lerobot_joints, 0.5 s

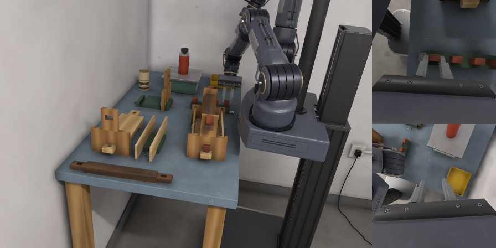R joints 86 -11 20 105 23 72 76, 266 -467 334, 38 22 -90, 50 -86 0, 36. L joints -70 86 -7 61 -8 78 -12, 257 -216 55, -4 46 -89, 100 9 0, 23. Torso joints 590. Base. Camera 128 1218 647, 19 -87 -46, -97 -25 7
{"right_j1.pos": 85.6, "right_j2.pos": -11.1, "right_j3.pos": 20.0, "right_j4.pos": 104.8, "right_j5.pos": 22.6, "right_j6.pos": 71.6, "right_j7.pos": 75.9, "right_grip.pos": 32, "left_j1.pos": -69.6, "left_j2.pos": 86.4, "left_j3.pos": -6.5, "left_j4.pos": 61.0, "left_j5.pos": -8.4, "left_j6.pos": 77.6, "left_j7.pos": -12.5, "left_grip.pos": 21, "t1.pos": 590.3, "forward.pos": 0.0, "left.pos": 0.0, "turn_left.pos": 0.0}

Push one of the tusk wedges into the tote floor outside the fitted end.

{"right_j1.pos": 85.6, "right_j2.pos": -11.2, "right_j3.pos": 20.0, "right_j4.pos": 104.8, "right_j5.pos": 22.6, "right_j6.pos": 71.6, "right_j7.pos": 75.9, "right_grip.pos": 32, "left_j1.pos": -68.9, "left_j2.pos": 79.2, "left_j3.pos": -6.7, "left_j4.pos": 65.4, "left_j5.pos": -5.0, "left_j6.pos": 81.0, "left_j7.pos": -7.2, "left_grip.pos": 0, "t1.pos": 590.3, "forward.pos": 0.0, "left.pos": 0.0, "turn_left.pos": 0.0}
